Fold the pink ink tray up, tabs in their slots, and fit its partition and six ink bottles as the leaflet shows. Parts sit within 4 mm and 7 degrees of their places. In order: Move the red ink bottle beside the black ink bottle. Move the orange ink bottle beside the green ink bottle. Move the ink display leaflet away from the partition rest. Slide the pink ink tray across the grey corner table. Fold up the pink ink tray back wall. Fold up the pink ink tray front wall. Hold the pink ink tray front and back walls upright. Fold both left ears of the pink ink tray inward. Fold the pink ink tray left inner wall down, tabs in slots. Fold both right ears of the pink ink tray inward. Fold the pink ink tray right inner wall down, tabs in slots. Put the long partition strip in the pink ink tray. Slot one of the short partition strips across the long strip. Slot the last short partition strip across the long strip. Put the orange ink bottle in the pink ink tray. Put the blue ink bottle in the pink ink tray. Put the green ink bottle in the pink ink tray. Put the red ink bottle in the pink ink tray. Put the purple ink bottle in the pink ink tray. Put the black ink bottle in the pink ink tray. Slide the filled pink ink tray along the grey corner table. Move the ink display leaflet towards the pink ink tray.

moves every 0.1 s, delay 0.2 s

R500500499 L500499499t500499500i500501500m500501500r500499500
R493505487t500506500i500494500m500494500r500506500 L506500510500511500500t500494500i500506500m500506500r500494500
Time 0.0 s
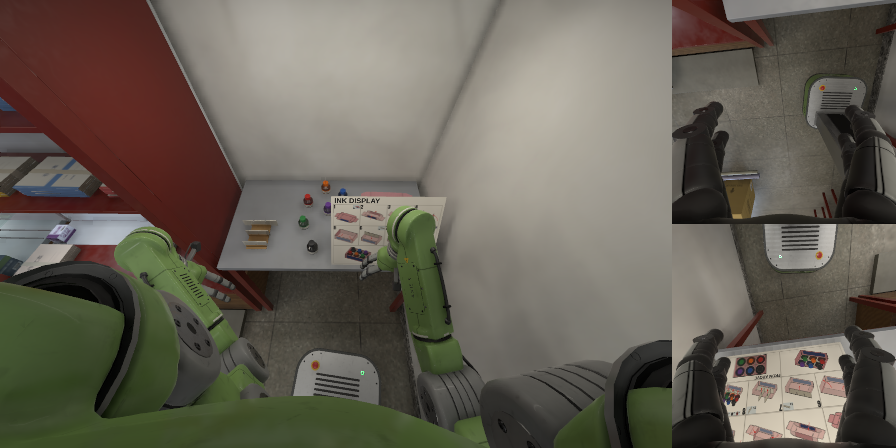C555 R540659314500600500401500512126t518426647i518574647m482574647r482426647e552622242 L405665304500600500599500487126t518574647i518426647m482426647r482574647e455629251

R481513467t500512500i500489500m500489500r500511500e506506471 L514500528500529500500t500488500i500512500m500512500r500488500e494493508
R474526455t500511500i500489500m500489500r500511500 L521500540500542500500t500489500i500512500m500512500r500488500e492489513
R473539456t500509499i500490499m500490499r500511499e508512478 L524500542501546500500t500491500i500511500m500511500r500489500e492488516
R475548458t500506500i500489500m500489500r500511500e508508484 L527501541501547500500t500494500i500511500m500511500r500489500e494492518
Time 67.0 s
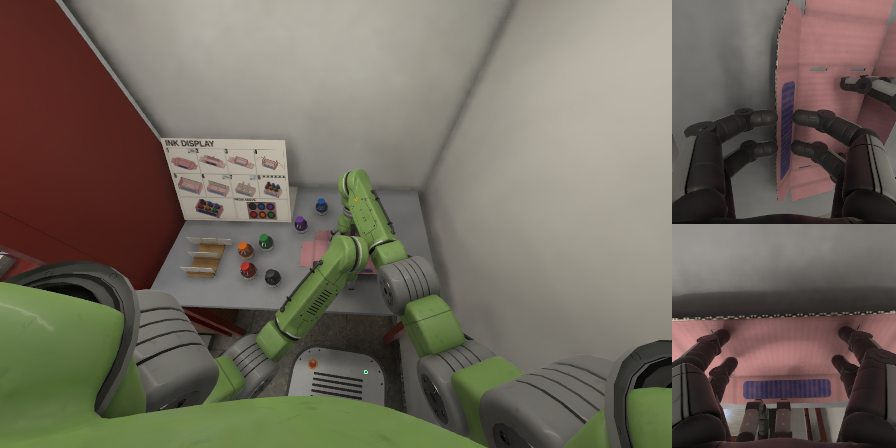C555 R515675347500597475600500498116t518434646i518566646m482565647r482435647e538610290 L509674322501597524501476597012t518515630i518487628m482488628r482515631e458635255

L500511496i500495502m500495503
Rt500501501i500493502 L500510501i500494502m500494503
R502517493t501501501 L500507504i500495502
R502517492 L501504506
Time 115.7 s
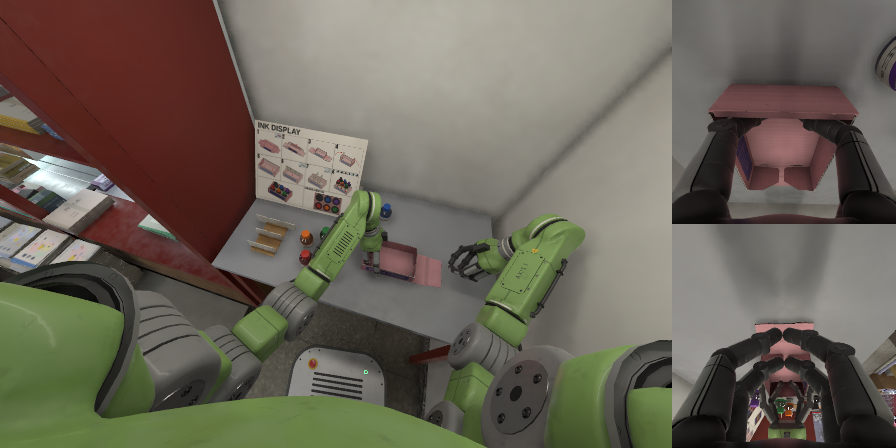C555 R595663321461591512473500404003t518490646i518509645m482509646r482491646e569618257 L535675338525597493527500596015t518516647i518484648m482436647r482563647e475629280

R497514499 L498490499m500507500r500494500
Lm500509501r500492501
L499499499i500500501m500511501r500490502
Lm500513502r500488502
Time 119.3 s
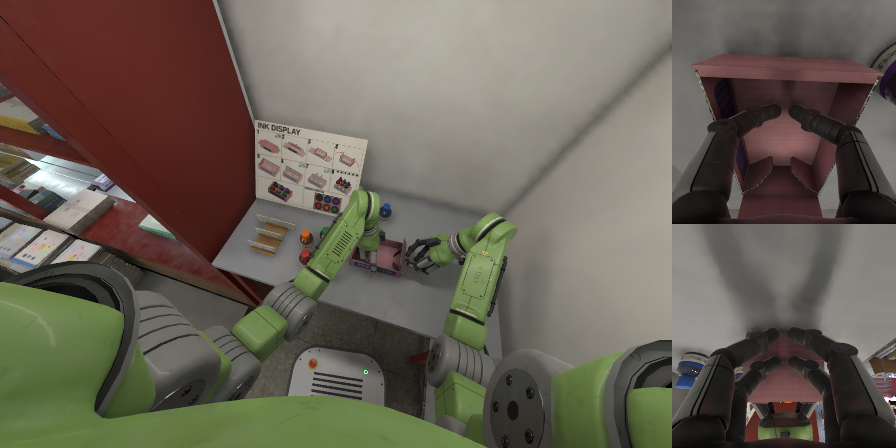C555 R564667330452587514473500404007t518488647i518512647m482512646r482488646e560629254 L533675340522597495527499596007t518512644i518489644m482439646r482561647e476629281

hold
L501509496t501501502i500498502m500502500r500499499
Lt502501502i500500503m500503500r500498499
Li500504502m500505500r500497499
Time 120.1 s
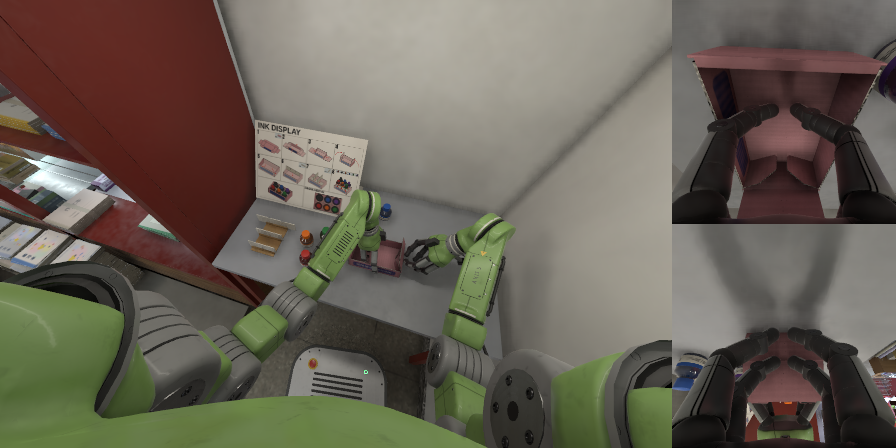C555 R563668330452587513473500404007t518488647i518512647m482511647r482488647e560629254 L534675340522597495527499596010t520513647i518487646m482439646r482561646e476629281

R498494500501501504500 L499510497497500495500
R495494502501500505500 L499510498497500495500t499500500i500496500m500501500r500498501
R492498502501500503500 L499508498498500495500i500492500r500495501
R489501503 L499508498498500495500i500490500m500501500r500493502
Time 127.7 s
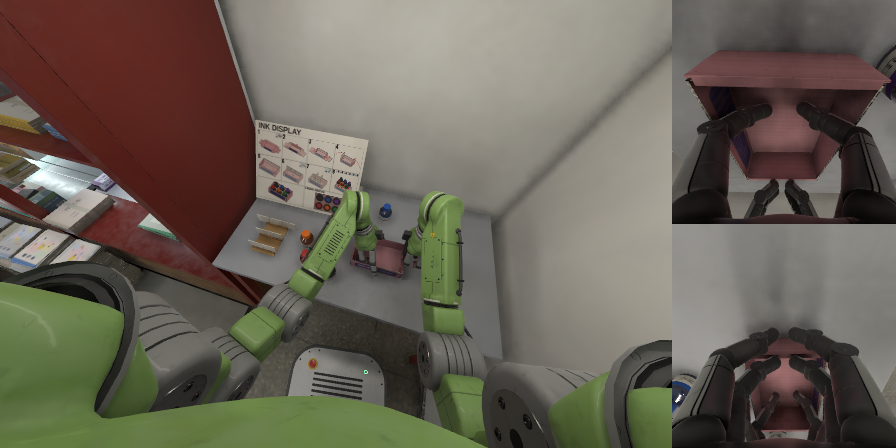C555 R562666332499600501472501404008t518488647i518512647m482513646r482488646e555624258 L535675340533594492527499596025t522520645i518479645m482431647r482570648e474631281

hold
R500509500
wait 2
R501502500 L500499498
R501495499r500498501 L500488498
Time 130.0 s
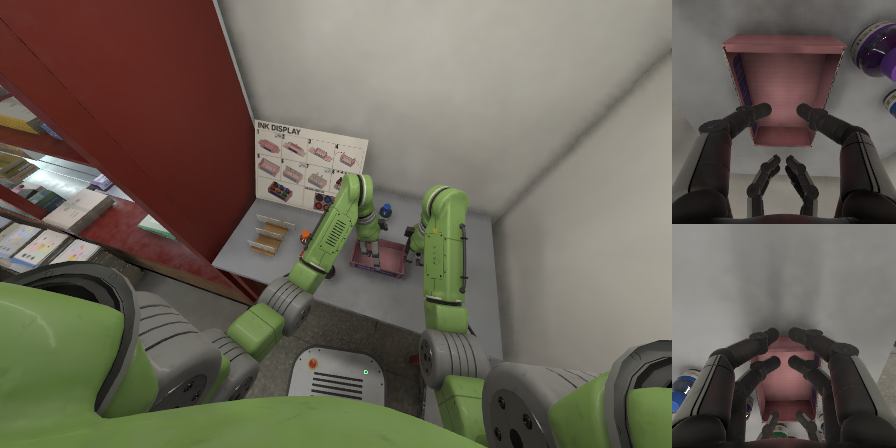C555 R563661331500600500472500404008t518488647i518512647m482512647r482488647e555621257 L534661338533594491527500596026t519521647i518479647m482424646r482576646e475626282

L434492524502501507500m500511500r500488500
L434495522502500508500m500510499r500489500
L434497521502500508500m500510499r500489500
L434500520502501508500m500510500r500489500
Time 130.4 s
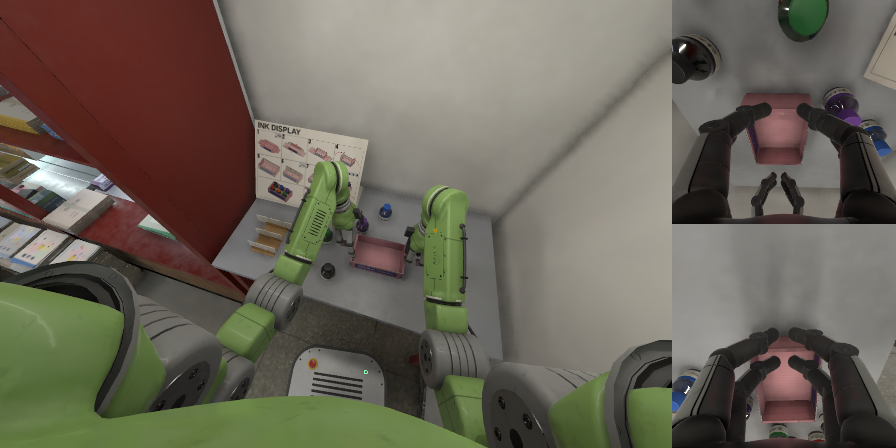C555 R563661331500600500472500404008t518488647i518512647m482512647r482488647e555621257 L512658347526596493528500596026t519521647i518479647m482437647r482563647e468622284

L434501520503501508500m500511500r500489500
L434504521503501508500m500512500r500489500
L434506522502501508500m500511500r500489500
L434507523502500508500m500512500r500489500
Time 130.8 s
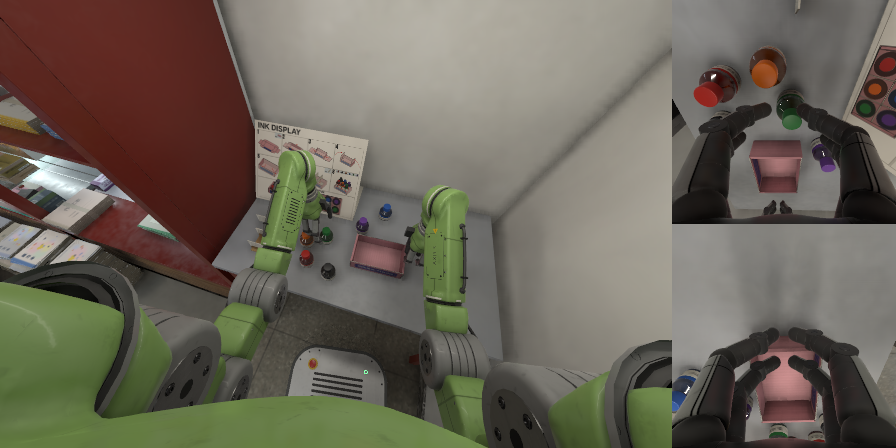C555 R563661331500600500472500404008t518488647i518512647m482512647r482488647e555621257 L485658356516599496528500596026t519521647i518479647m482448647r482551647e461618286

L436508523503500508500m500512500r500488500
L443508521503500508500m500512500r500488500
L453507518502501507500m500512500r500488500
L472504510m500512500r500487500
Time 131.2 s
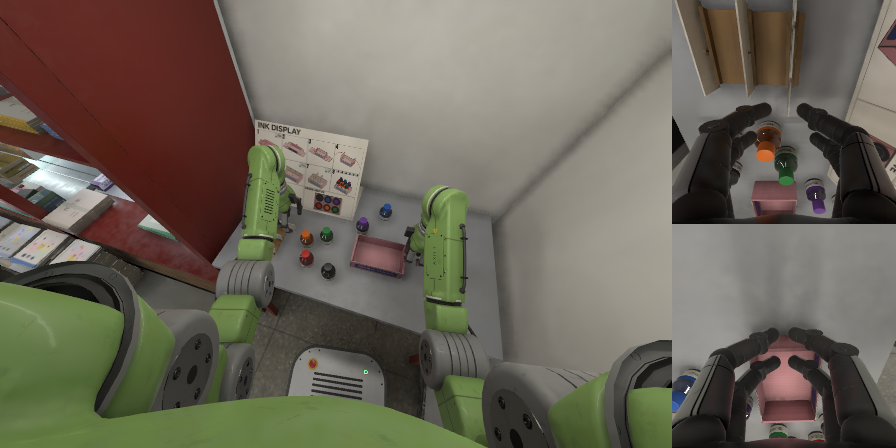C555 R563661331500600500472500404008t518488647i518512647m482512647r482488647e555621257 L458661365506600498529500596026t519521647i518479647m482462647r482538647e455616291

L489501504t500497499i500505499m500504499r500496499
Lt500492497i500513496m500509497r500490497
Lt500501500i500499500m500504500r500497500
Li500496501
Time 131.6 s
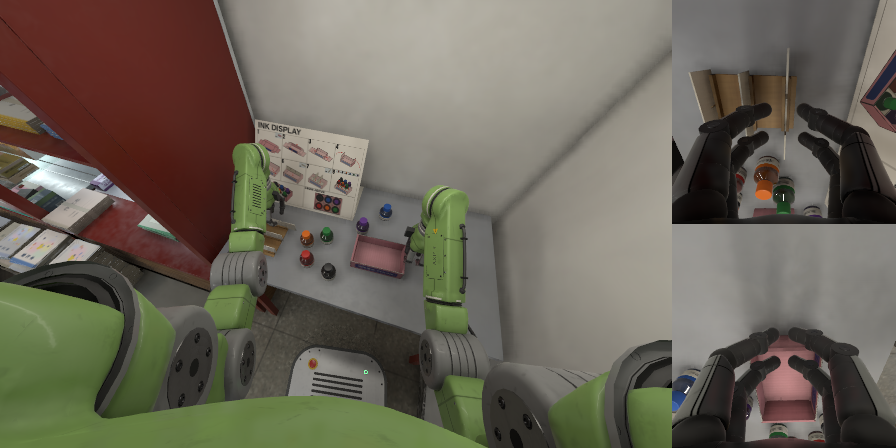C555 R563661330500600500472500404008t518488647i518512647m482512647r482488647e555621257 L445663370501600499530501595025t519520647i518479647m482475647r482524647e451615295

hold
hold
L501500499
hold
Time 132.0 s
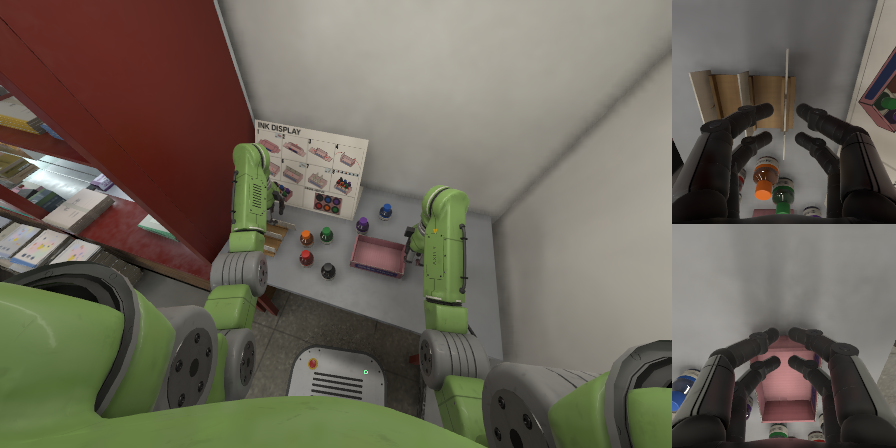C555 R563661331500600500472500404008t518488647i518512647m482512647r482488647e555621257 L445663371500600500530500595025t519521646i518480646m482479647r482521647e451615295

hold
hold
R496484498502500508500t500495500i500505500m500505500r500495500 L500509500501500500500t500495500i500505500m500505500r500494500
R493470498504499515500t500489500i500511500m500511500r500489500 L500518500
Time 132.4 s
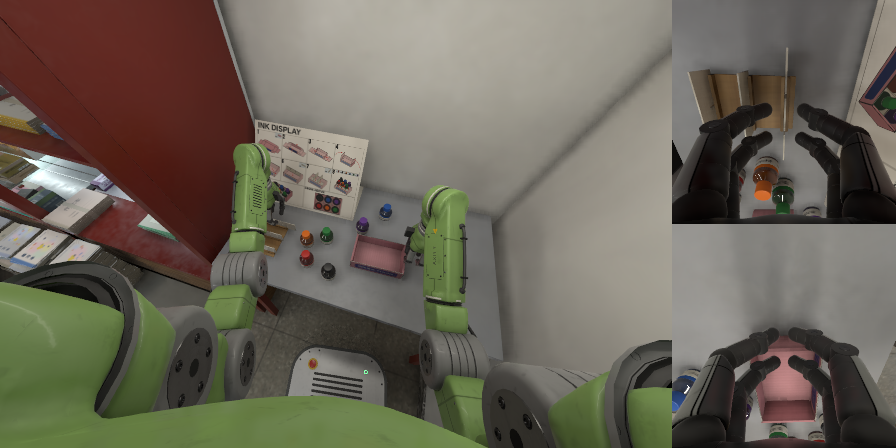C555 R563661331500600500472500404008t518488647i518512647m482512647r482488647e555621257 L445663370500600500530500595026t519521646i518479647m482479647r482521647e451615295

R491472501504499516500i500510500e505486501 L500520499i500505500m500505500r500494500
R491486503503499513500e504492503 L500515499t499495500i500505500m500505500r500494500
R494495502 L500509499t499495500i500505500m500505500r500494500
R497498500501500503500 Lt500495500i500505500m500505500r500494500
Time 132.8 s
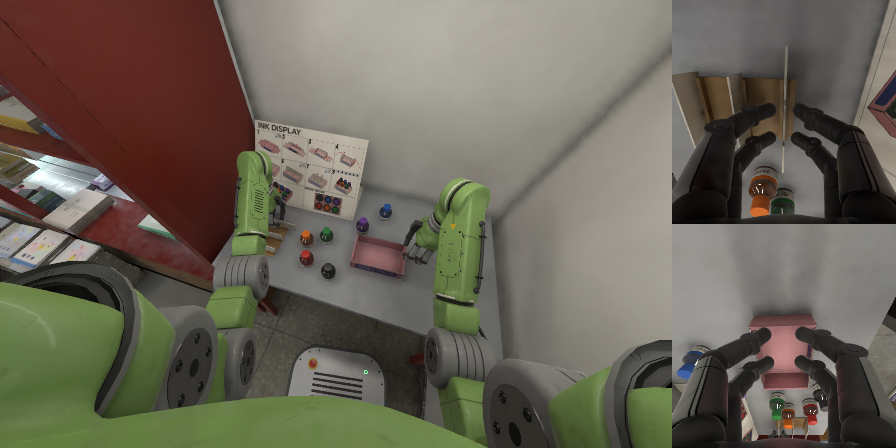C555 R559653331483598504473500404027t518478647i518521647m482521647r482479647e556617257 L445670371500600500530500595016t519516646i518484647m482484647r482516647e451619295

R499499499 Lt500495500i500505500m500505500r500494500
Lt500495500i500505500m500505500r500494500
Lt500495500i500505500m500505500r500494500
Lt500495500i500506500m500506500
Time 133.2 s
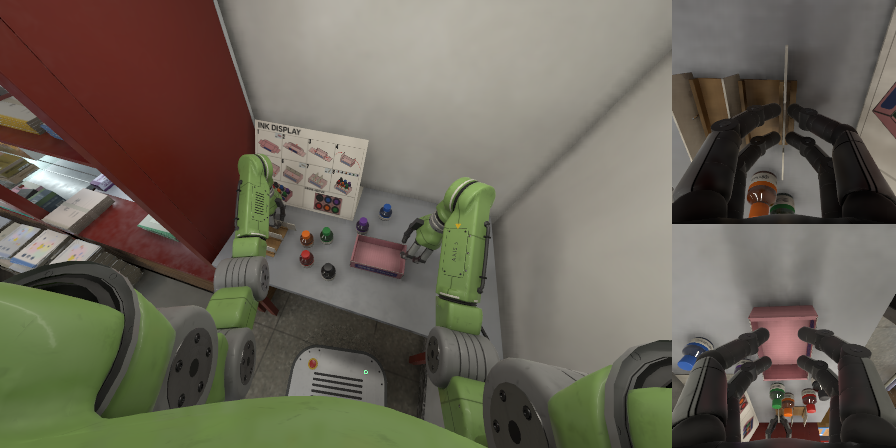C555 R558652331478597506474500404030t518477647i518523647m482523647r482477647e557616257 L445671371500600500530500595004t518510647i518490647m482489647r482509647e451619294

Lt500498499i500505498m500505498r500495497
L500498499t500494496i500511494m500511494r500488493
L500492499t500490494i500516491m500516491r500483490
L500484499r500483491
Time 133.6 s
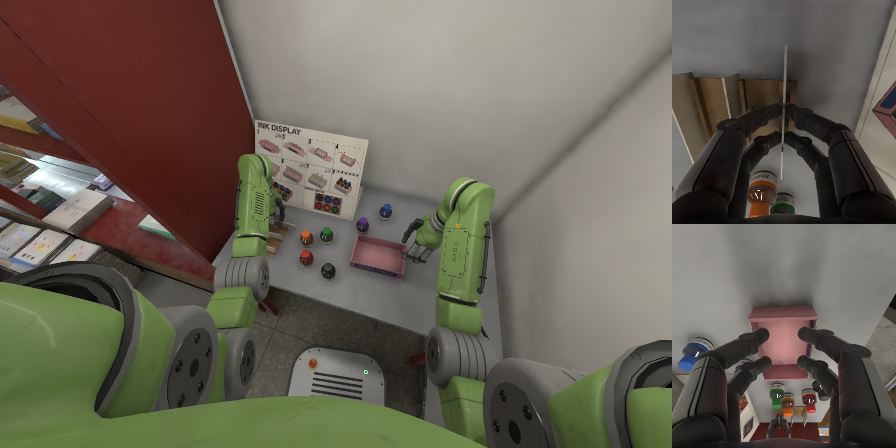C555 R558652332478597506474500404030t518477647i518523647m482523647r482477647e557617257 L445671371500600500530500595000t518507647i518492647m482492647r482507647e451619294

L500473499
L504465497i500514493r500484492
L525467490
L548476481
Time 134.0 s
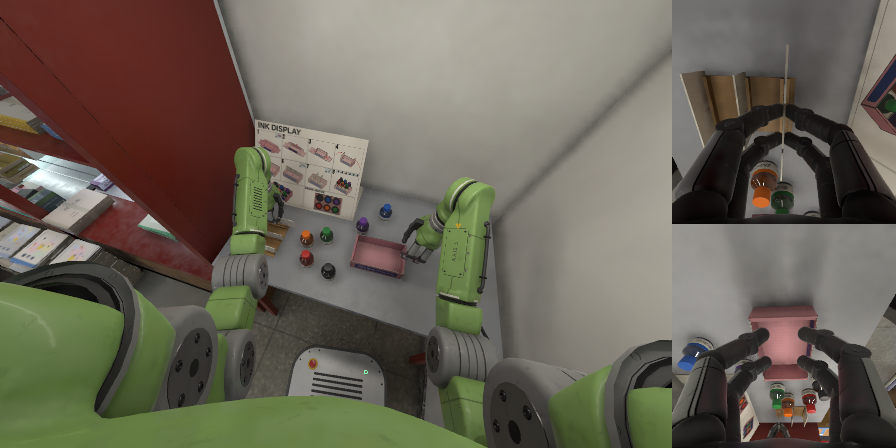C555 R558652331478597506474500404030t518477647i518523647m482523647r482477647e557617257 L445663371500600501530499595000t518506646i518494646m482493646r482506646e451617294

L562485475
L565490474499499500500
Re500501501 L566495474e521496485
Re500502501 L566497475e521495487
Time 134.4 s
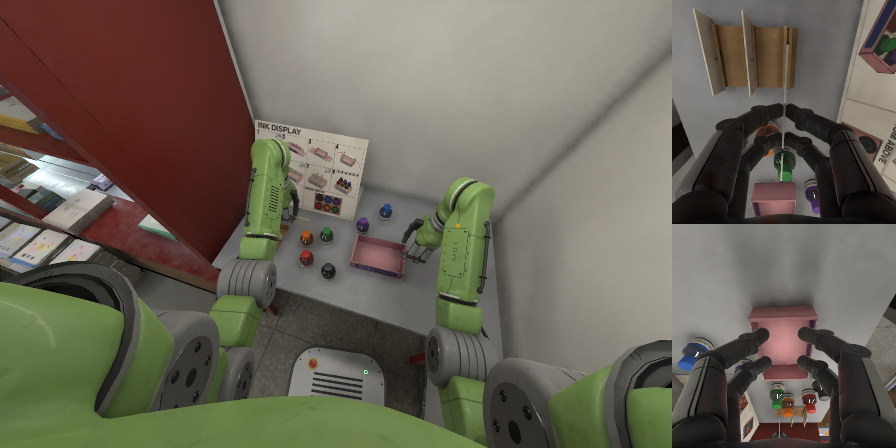C555 R558652331478597506474500404030t518477647i518523647m482523647r482477647e557616257 L464654364500600501530499596000t518506646i518493646m482493646r482506646e457614290

L566499475499499499500
L566501475
L566502475500499499500
L566503475
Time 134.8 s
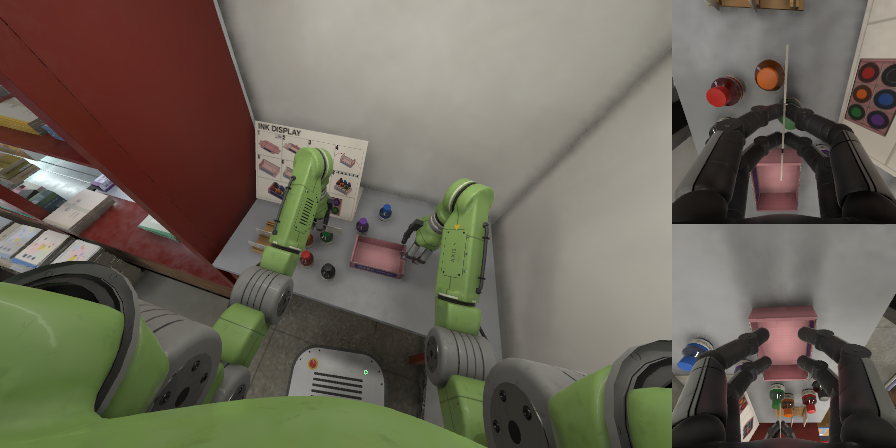C555 R558653332478597506474500404030t518477647i518523647m482523647r482477647e557618257 L491654354500600501528500596000t518506646i518493646m482493646r482506646e466614284

L565504475500499500500
L565506475
L565508476500499499500
L560509477
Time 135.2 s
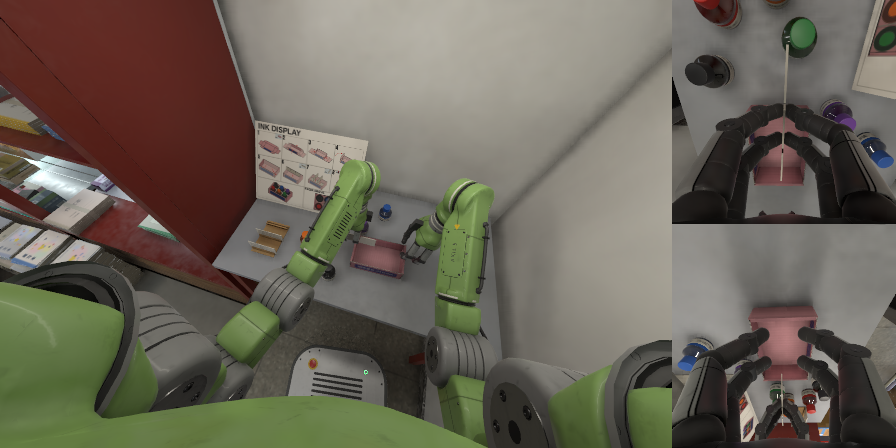C555 R558652332479598506474500404030t518477647i518523647m482523647r482477647e557618257 L518656344499600501527500596000t518506646i518493646m482493646r482506646e476616283

L538506484
L515502493
hold
hold
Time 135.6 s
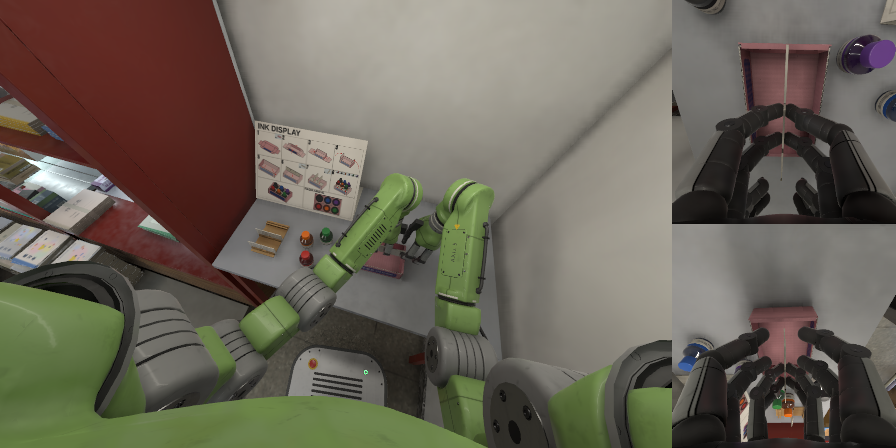C555 R558653332478597506474500404030t518477647i518523647m482523647r482477647e556618257 L538659337499600501526500597000t518506646i518493646m482493646r482506646e486617283

hold
hold
R499507500 L498504499
R499515500 L497508499499500499500
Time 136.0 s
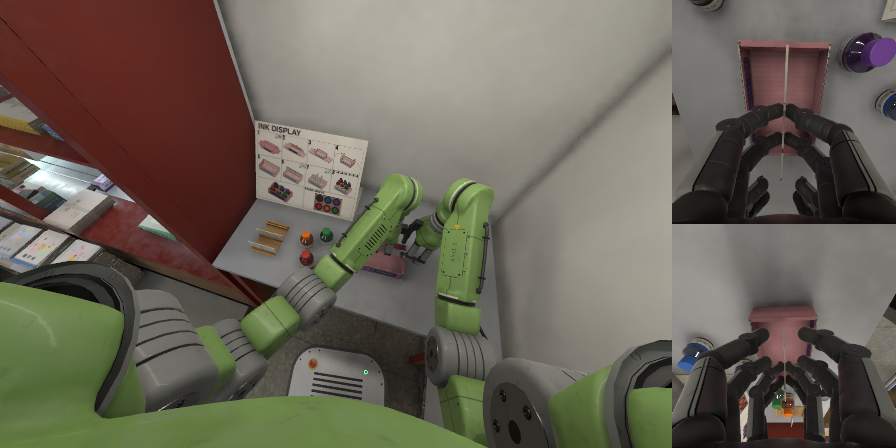C555 R558652332478597506474500404030t518477647i518523647m482523647r482477647e557618257 L538659337500600501526499596000t518506646i518493646m482493646r482506646e487617283

R498522499 L497511499
R499524499 L499511499
R499526499 L499514499
R500525499 L499518499
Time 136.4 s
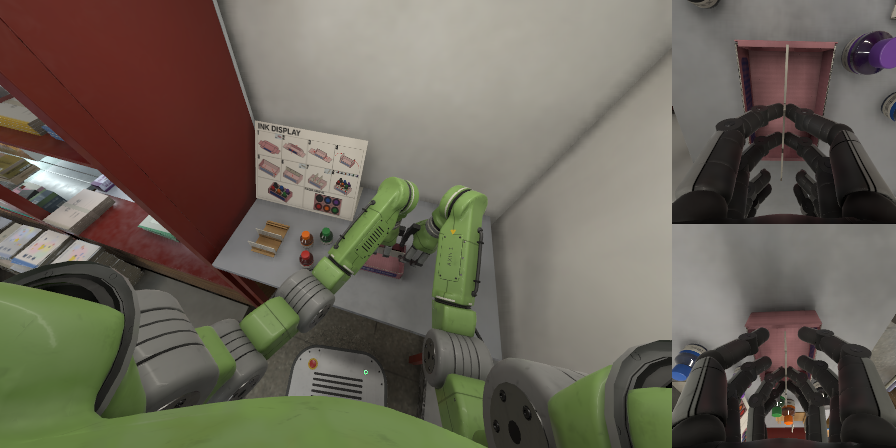C555 R557659332478597505474500404030t518477647i518523647m482523647r482477647e556621257 L537662337501600500526500596000t518506646i518493646m482493646r482506646e486619283

R499524499 L499519499
R499521499 L499517499
R499515499 L499513499
R499509499 L499509499
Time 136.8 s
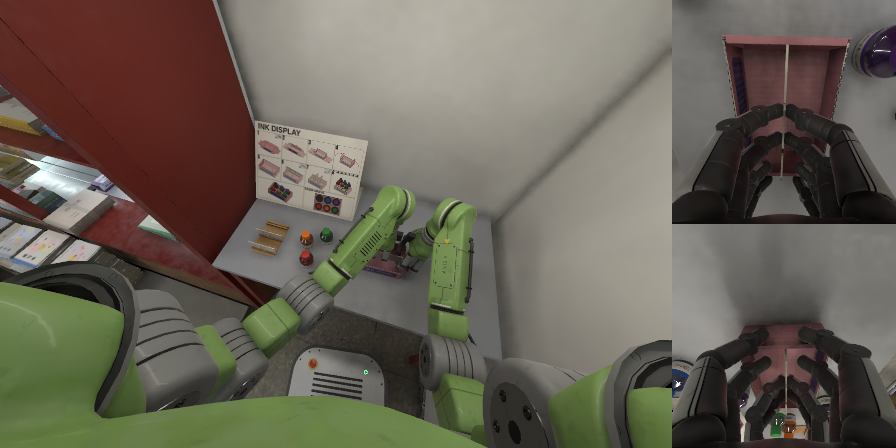C555 R557670332478597505474499404030t518477647i518523647m482523647r482477647e556627255 L537669337500600500526500596000t518506646i518493646m482493646r482506646e485622283

hold
R499501499
hold
hold
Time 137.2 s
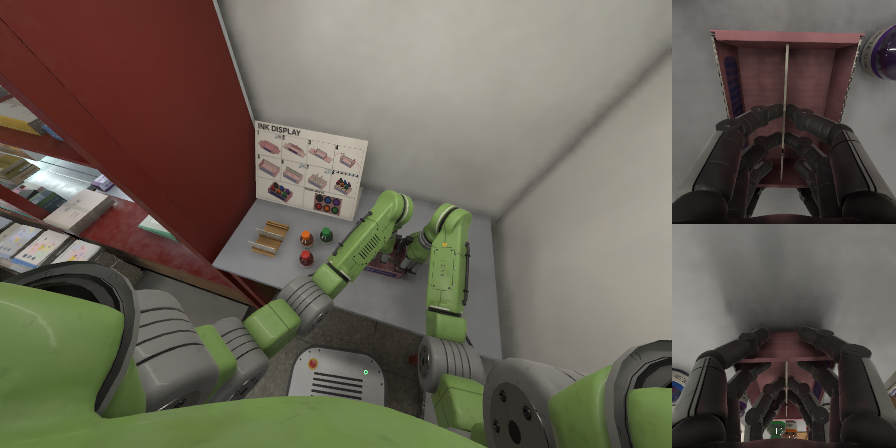C555 R557673332478597506474500404030t518477647i518523647m482523647r482477647e556629254 L537673337501600500526500596000t518506646i518494646m482493646r482506646e485624282

hold
hold
hold
L498500499
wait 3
Rt500505500i500495500m500494500r500505500
hold
Rt500505500i500495500r500505500
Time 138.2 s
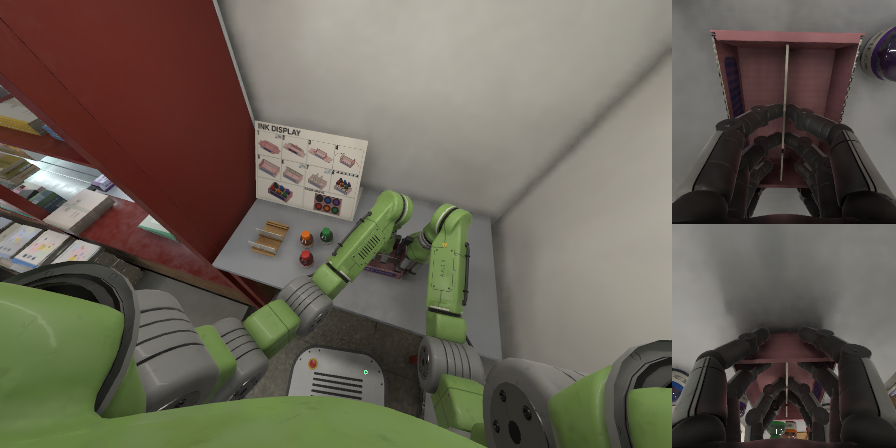C555 R557673332478597506474500404030t518477647i518523647m482523647r482477647e556629254 L537673337501600500526500596000t518506646i518494646m482493646r482506646e485624282

Rt500505500i500495500m500494500r500506500
Rt500505500i500495500m500494500r500505500
Rt500505500i500495500m500494500r500505500
Rt500505500i500495500m500494500r500506500
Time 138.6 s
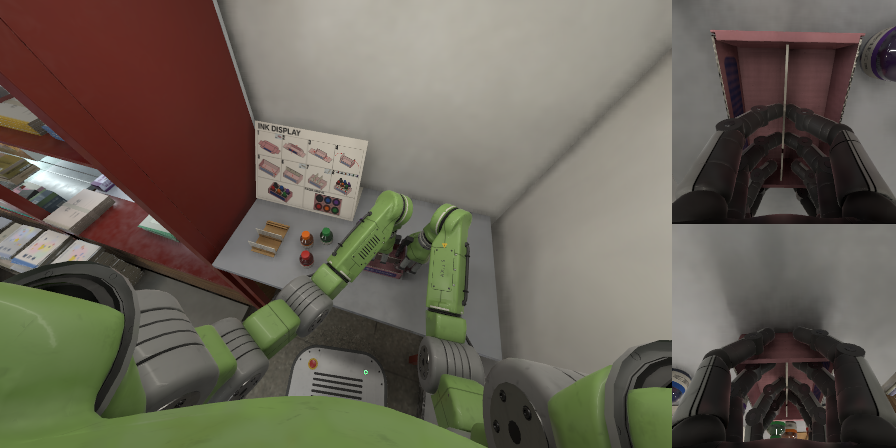C555 R557673332478597506474500404017t518484647i518517647m482516647r482483647e556629254 L537673337500600500526500596000t518506646i518494646m482493646r482506646e485624282

Rt500505500i500495500m500494500r500506500
Rt500505500i500495500m500494500r500506500
Rt500505500i500495500m500499500r500506500
Rt500505500i500495500m500500499r500505500
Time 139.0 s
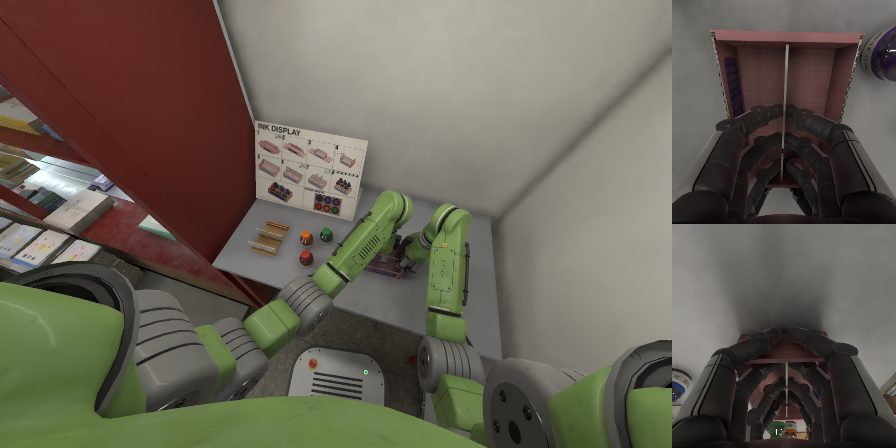C555 R557673332478597506474500404005t518490647i518511647m482510647r482490647e556629254 L537673337500600500526500596000t518506646i518494646m482493646r482506646e485624282

Rt500502500i500497500m500497499r500502500
Rt500503498i500495497m500491496r500505497
Rt500507496i500489494m500485494r500511494 Lt500490495r500485493
Rt500506496i500490495r500510495
Rt500502499i500497499m500493498r500504498
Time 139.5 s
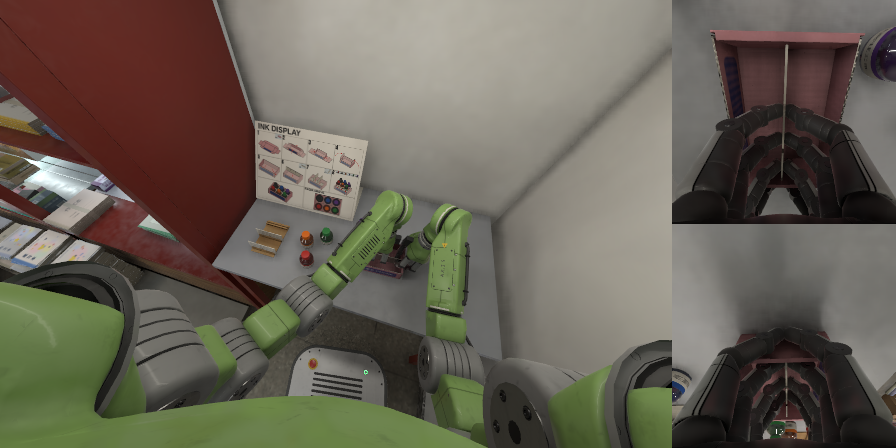C555 R557674332478597506474500404000t518495646i518507646m482508647r482495646e556629254 L537673337501600500526500597000t518506646i518493646m482493646r482506646e485624282

Ri500497499
Rt500501499m500493497 Lt500495498i500507497m500508497r500492497
Ri500497498 Lt500501500i500501500m500501500r500499500
Li500499500m500499500r500501500
Lt500502500i500499500m500498500r500501500
Li500498499m500498499r500502499
Lt500503500i500497500m500497500
Lt500509500i500491500m500492500r500510499
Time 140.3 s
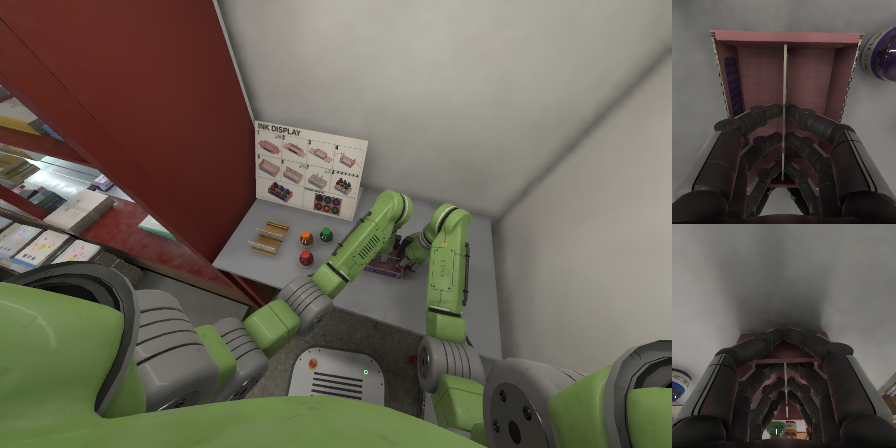C555 R557673332478597506474500404000t518494646i518507646m482508647r482493647e556629254 L537673337501600500526500597001t518509646i518492646m482491646r482508647e485624282

Ri500497499 Lt500511501i500488501m500489501r500513500
Rt500503499 Lr500511500
Lm500494500
Lt500502500i500498500r500502500
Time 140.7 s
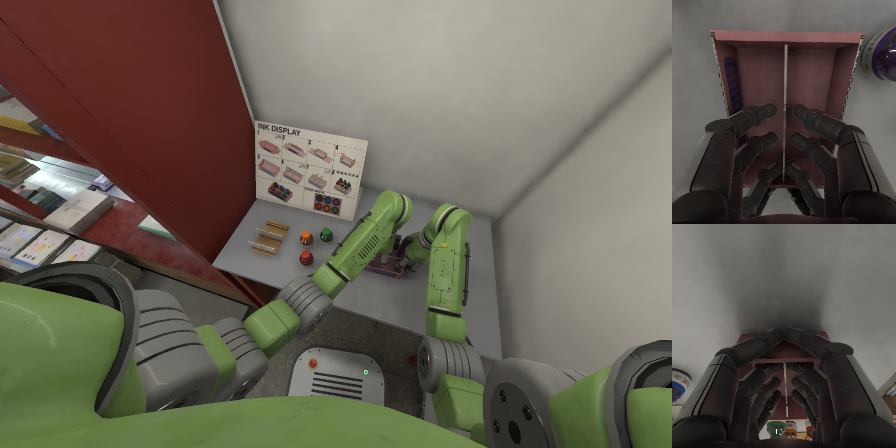C555 R557673332478597506474500404000t518494646i518507646m482507647r482493647e556629254 L537673337501600500526500596019t518518647i518483647m482483647r482518646e485624282

hold
L499496500
L499491500
L499483499
L499474499
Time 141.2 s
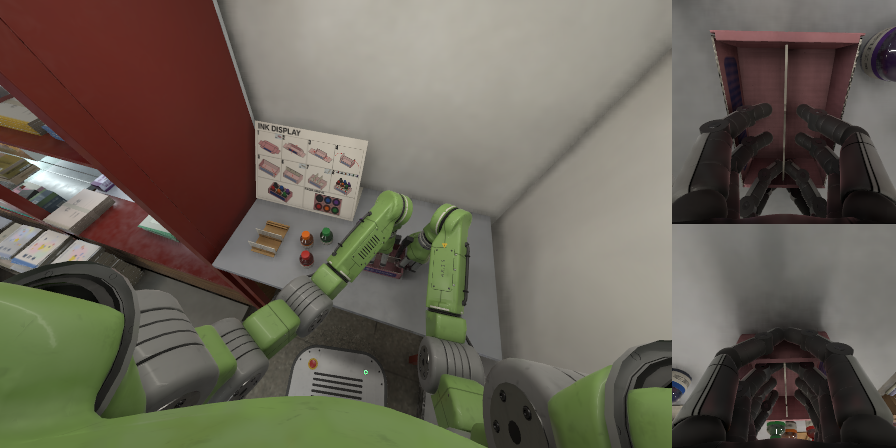C555 R557673332478597506474500404000t518494646i518507646m482507647r482493647e556629254 L537672337501600500526500596025t518521647i518479647m482479646r482521646e485624282

L486472501
L460478503
L439486504
L430490505
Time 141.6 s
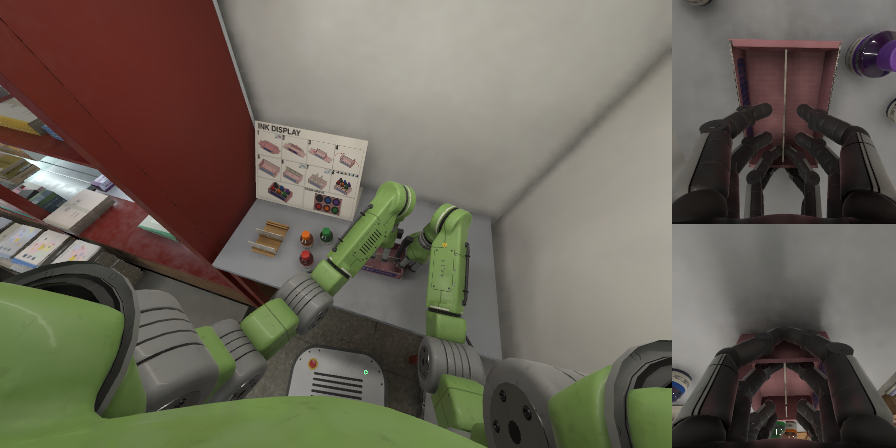C555 R557673332478597506474500404000t518494646i518507646m482507647r482493647e556629254 L535663337501600500526500596026t518521647i518479647m482479646r482521646e484621282

L429494505500501501500
L430497506
L430498506
L430499506
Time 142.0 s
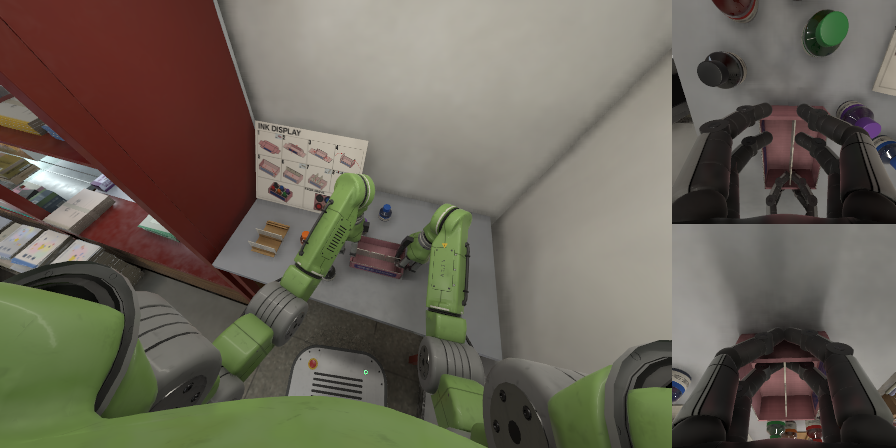C555 R558673332478597506474500404000t518494646i518507646m482507647r482493647e556629254 L510659339502600501527499596026t518521647i518479647m482479646r482521646e471620276

L430501505499501501500
L430502504
L430504504500501502500
L429505504500501502500
